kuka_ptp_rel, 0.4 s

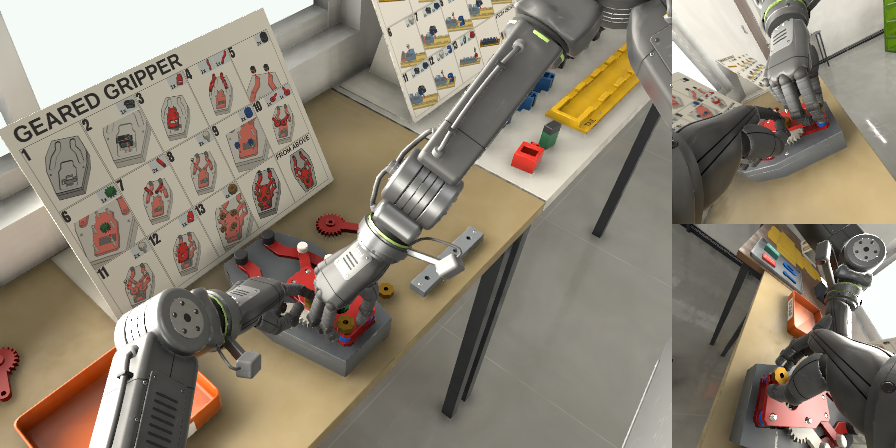R joints 126 26 -144 121 75 -11 38, 436 -44 77, -1 -1 -100, 46 89 -1, 27, tips 13 20 105, 20 59 106, 5 59 106, -8 34 55, -18 33 49. L joints 69 34 -77 89 112 -54 -35, 495 3 65, -21 -26 -94, -20 95 -22, 0, tips 27 -65 79, 24 -93 102, 4 -33 53, -8 -32 49, -19 -32 46. Torso joints 605. Base. Camera 200 315 701, 40 -57 -72, -81 -59 1

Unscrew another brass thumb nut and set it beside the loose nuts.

R: PTP_REL {A1 -10.27, A2 4.60, A3 13.62, A4 5.58, A5 -18.13, A6 -27.53, A7 33.02}
R: GRIP(26.6)
L: PTP_REL {A1 -0.20, A2 -0.01, A3 -0.03, A4 -0.10, A5 -0.02, A6 0.10, A7 -0.22}
SET_torso({t1 1.8})
